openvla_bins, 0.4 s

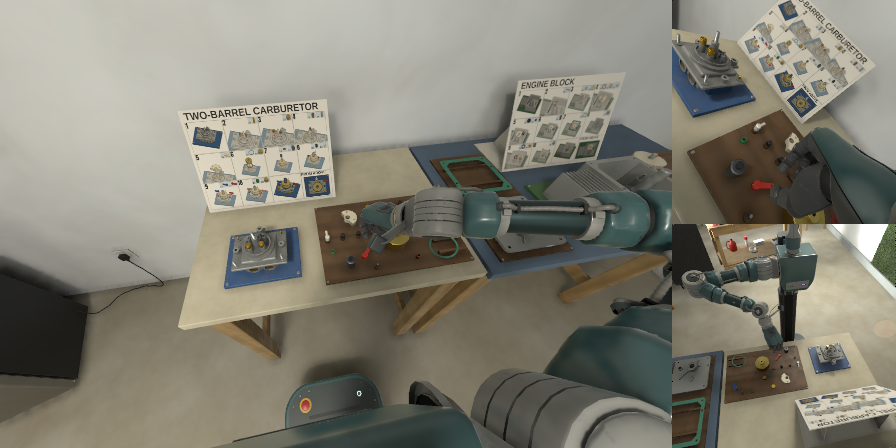R 85 39 552, -2 61 80, -54 -67 50, 7, tips 15 31 124, 15 63 126, 7 44 74, -9 40 66, -21 39 60. Base. Head -10 52. Camera 555, 0 -61 -79

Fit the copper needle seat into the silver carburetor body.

200 138 144 123 136 151 19 128 128 128 128 128 128 128 128 128 128 128 128 128 128 128 128 128 128 128 128
